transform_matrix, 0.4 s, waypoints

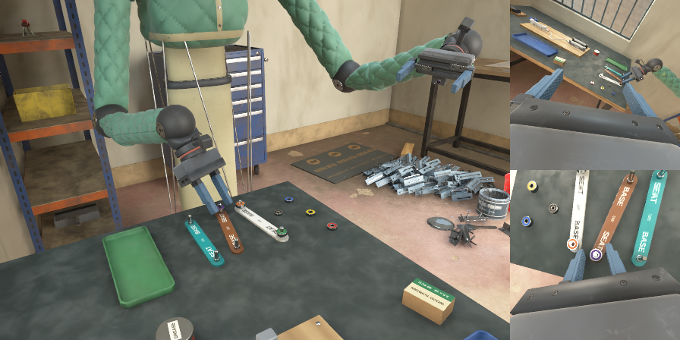R 732 -98 25, 46 33 -83, 58 -81 0, 38. L 790 376 269, 46 -85 -25, -86 -50 11, 110. Camera 1472 -227 433, -88 26 -40, 30 95 -4
right matrix: 0.674 0.580 0.457 0.732 0.479 -0.815 0.328 -0.098 0.563 -0.002 -0.827 0.025; gripper: 0.038
left matrix: 0.221 -0.859 0.461 0.790 -0.161 -0.499 -0.852 0.376 0.962 0.114 -0.249 0.269; gripper: 0.110

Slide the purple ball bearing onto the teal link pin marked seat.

right matrix: 0.673 0.580 0.459 0.732 0.478 -0.814 0.329 -0.099 0.565 -0.002 -0.825 0.025; gripper: 0.000
left matrix: 0.220 -0.859 0.462 0.790 -0.162 -0.499 -0.851 0.376 0.962 0.112 -0.249 0.269
